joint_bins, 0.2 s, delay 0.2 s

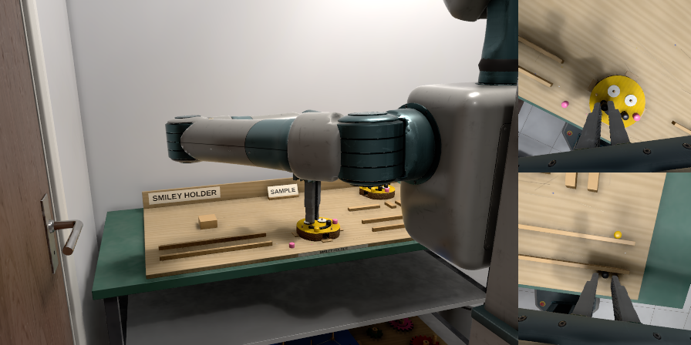R joints 96 62 -108 138 82 -79 -99, 407 -290 864, -1 0 -100, -8 -100 0, 26. L joints 85 36 -89 124 86 -91 -59, 484 128 889, 0 0 -100, 55 -84 0, 14. Torso joints 664. Base. Camera -504 631 1334, 91 -32 -28, -34 -94 -1

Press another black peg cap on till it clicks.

126 128 127 128 125 129 128 51 127 128 127 128 126 129 127 0 128 128 128 128
